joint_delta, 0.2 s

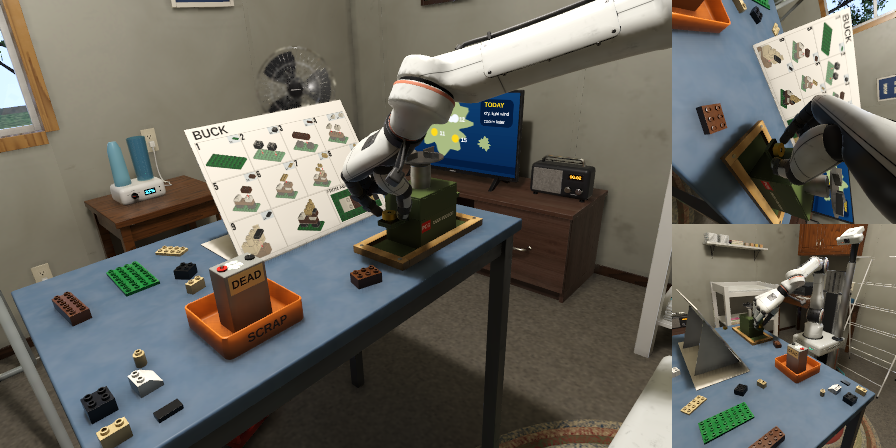R joints -25 -1 107 -60 57 9, 610 101 95, 10 -50 -86, 98 21 -1, 16, tips 21 40 176, 22 93 178, 10 62 93, -14 60 82, -32 59 75. Torso joints 251. Base. Camera 70 690 398, 71 -60 -37, -67 -74 -9

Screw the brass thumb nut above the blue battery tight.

R539453547623374373499t500500500i500500500m499500508r500498505l502497506 B500500500
